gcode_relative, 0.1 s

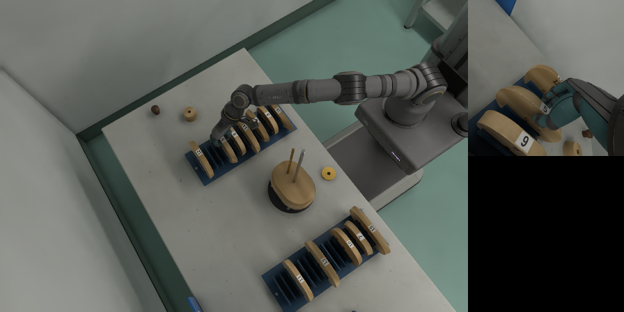R 633 -266 105, 0 0 -100, 100 -1 0, 17, tips 13 21 104, 18 52 105, 3 49 106. Base. Camera 816 231 1302, -15 -33 -93, -84 54 -6

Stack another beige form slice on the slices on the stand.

G91 G1 X0.2 Y0.0 Z13.0 A0.0 B0.0 C0.0 S0.0
M100 (thumb) 0.5 6.7 -1.5
M100 (index) -0.1 -4.1 -1.1
M100 (middle) -0.5 -2.0 -0.7
